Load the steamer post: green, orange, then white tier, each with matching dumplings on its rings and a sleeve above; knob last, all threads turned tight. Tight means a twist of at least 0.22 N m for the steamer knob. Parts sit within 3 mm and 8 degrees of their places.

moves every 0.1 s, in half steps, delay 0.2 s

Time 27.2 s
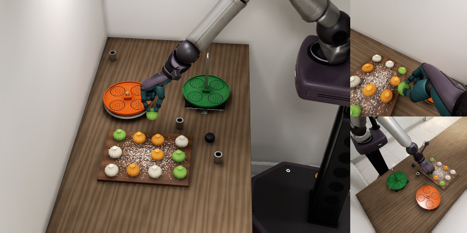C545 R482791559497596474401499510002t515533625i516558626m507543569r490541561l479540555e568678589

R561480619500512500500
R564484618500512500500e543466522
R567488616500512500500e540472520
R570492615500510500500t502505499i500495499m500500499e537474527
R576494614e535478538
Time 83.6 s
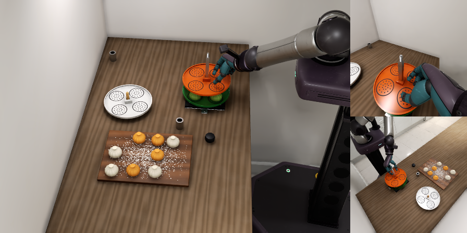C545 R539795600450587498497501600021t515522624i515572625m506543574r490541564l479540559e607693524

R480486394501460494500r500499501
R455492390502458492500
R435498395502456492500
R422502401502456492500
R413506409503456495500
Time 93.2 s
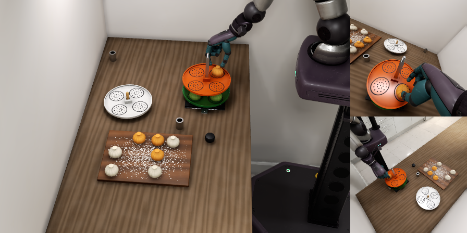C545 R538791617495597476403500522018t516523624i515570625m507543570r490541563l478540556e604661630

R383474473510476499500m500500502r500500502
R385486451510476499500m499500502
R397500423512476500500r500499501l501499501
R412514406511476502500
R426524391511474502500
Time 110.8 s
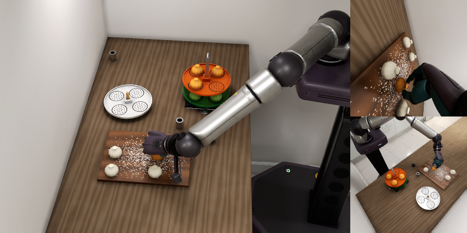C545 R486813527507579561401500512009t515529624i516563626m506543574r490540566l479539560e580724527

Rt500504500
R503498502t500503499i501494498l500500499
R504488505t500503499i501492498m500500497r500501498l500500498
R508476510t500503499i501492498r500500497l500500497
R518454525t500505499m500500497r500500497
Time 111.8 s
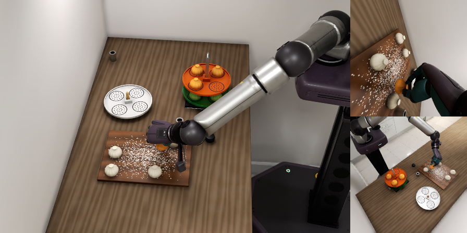C545 R490803533507579561401500512003t515532625i516557626m507543569r490540562l478540556e585712526

R581450594500512500500
R582460597501514498500
R585472599501514498500
R584480600501514498500
R585490603500512500500
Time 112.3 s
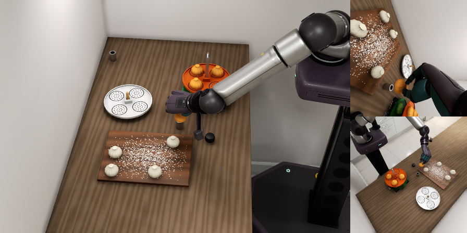C545 R507790553511579560402499518003t515532625i516557626m507543569r490541561l478540556e598692529

R584498605502514501500
R583506607502514501500t501505499i500496499r500501499l501500499
R578512606500514500500
R573516603500512500500
R565520596500512500500
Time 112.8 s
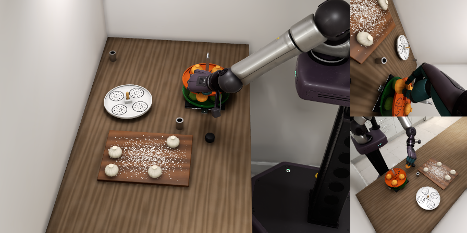C545 R525788576517579559404499528003t515532625i516557626m507543569r490541561l479540555e606684531

R549518577
R533516553
R517510529
hold
hold
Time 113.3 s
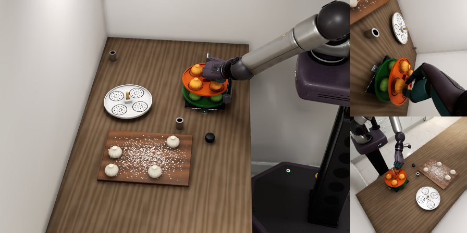C545 R538792595521579557406499535003t515533625i516558626m507543569r490542561l479540555e607685529

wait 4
R502500501
hold
hold
R498504499
R496508500
R497508501
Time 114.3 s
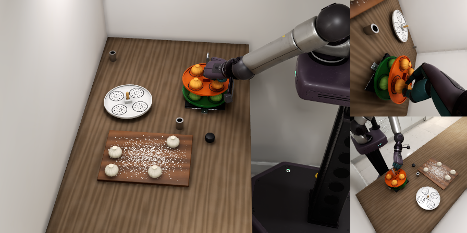C545 R539793596521579558406499535003t515533625i516558626m507543569r490542561l479540555e607686529

hold
hold
R502500501
hold
Rt501503499i501496499
Rt500501500i500499500
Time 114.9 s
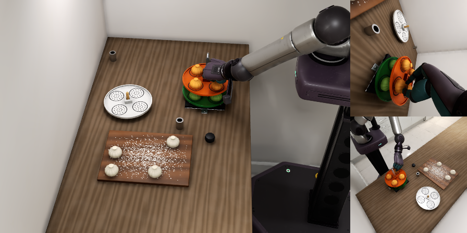C545 R538794596521579558407499535003t515533625i516558626m507543569r490542561l479540555e606687528

R502500501t500499500i500501500
Rt500497500i500503500
R502498501t500495500i499505500
R502490501t500484500i499519499m500500502r500500502l500500502
R500482500497500501500i499519499r500498503
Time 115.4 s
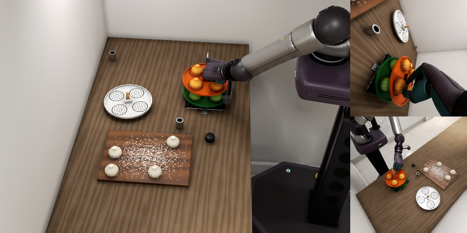C545 R538794596521579558407499535006t516530625i516559626m507543569r490542561l479540555e606688528

R495480492492498502500t500490499i500513499m500500502r500498503
R486484480484496507500m500500504r500499503l500500502
R477488465473494509500
R468490452465492511500
R460494447459490513500r500500501l500499501
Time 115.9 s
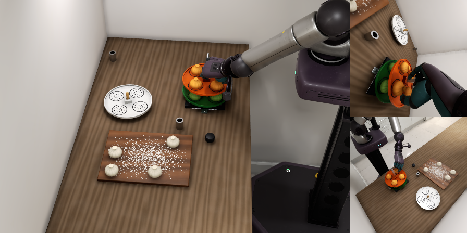C545 R536792593519583553406499534030t515516624i515578625m507543573r490540565l479540558e607683531

R455500447459490513500
R453508450459490513500
R450512455459490513500l501500501
R446516465458490512500
R444516473459492510500
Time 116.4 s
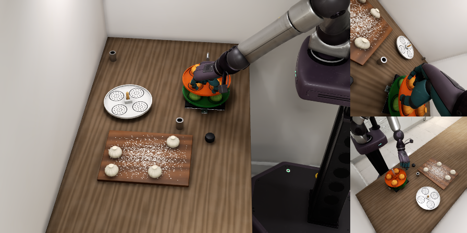C545 R526792580508596527404500527030t516515624i515578625m507543574r490540566l478539559e604675540

R441514478459492510500
R440512475459490510500
R447514475462492509500
R456518476465492507500e441508562
R469524478469494505500e446518547
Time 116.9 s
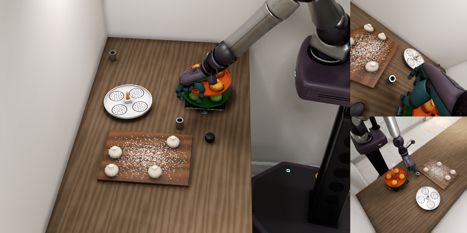C545 R512796572499600496402500520030t516515624i515578625m507543574r490540566l479539560e589672555

R476532481471492506500e445526539
R482542487471492506500
R490550494471492506500
R497546498475496503500
R500536500482498503500
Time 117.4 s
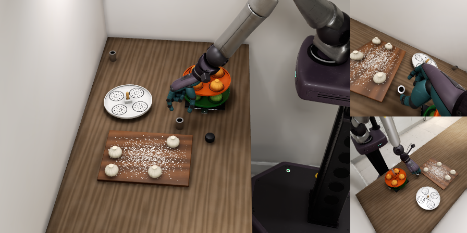C545 R505803567496596473401500514030t516515624i515578625m507543574r490540566l479539560e576676566

R503520499
hold
hold
hold
R503512502t500505500i500495500
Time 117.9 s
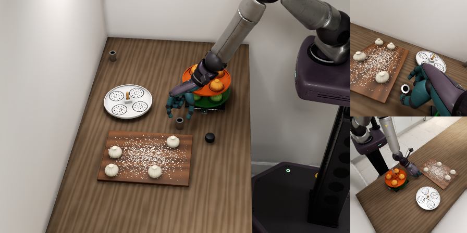C545 R505809566495593463401500513030t516515624i515578625m507543574r490540566l479539560e568683570

R503526502500498500500
R503534502
R503534502t500504500i500496500
R503522502i500496500
Ri500496500
R502500501t499503500i499496500
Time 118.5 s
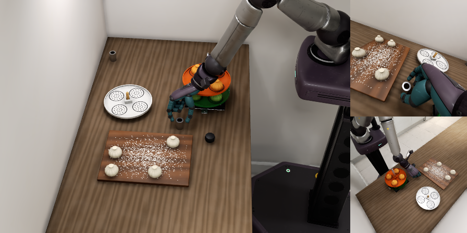C545 R505815566496593463401500512022t516520624i515573625m507543574r490540566l479539560e565687569

Ri499496500
Rt500503500i500495500
Rt500503500i501495500
Rt500503500i501495500
R502496501t500503500i500499500
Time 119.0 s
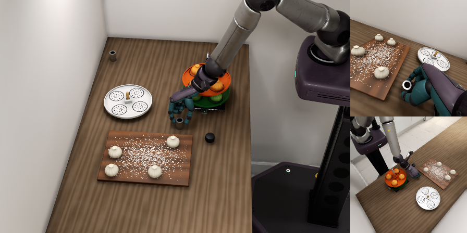C545 R505816566496593463401500512015t515524624i515567625m507543574r490540566l479539560e565688568

R502486501i500496499
R503470502500502500500t501507499i501492498m500500498r500501498l500500498
R507442511500508500500t501510497i502488496m500500497r500500497e533452511
R515416521500512500500m500500497l500500497e552430518
R522396532499514502500t501512497i502488497m500500497r500500497e568416530
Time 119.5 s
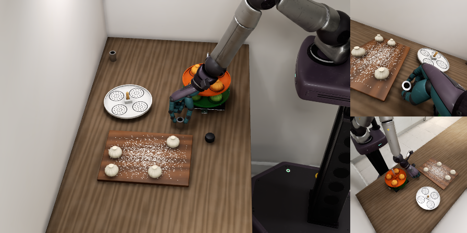C545 R505814566496593463401500512012t515526624i515564625m507543574r490540566l479539559e566687569

R529390541500516500500i501489497m500500497r500500497l501500498e579410543
R533390550500516500500m500500497r500500497l501501498e587412553
R536392552500516500500m500500497r500500497l501501498e594418557
R539394555498516499500m500500497l500500498e601424564
R543396557498516499500m500500497r500501497l500500498e608432568
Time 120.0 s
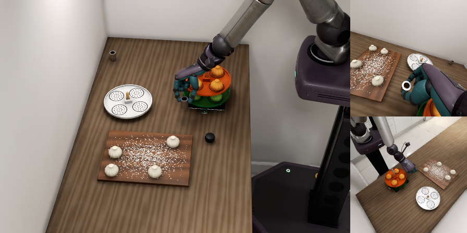C545 R509793573491593464403500523012t515526624i515562625m507543569r491540561l479540555e581669576

R545402560500516500500e611442572
R547410561500516500500m500501498l500501498e609452571
R544426562500514500500e597466559
R542444566500514500500m500501498r499501499e585476545
R541458567500512500500e571486525
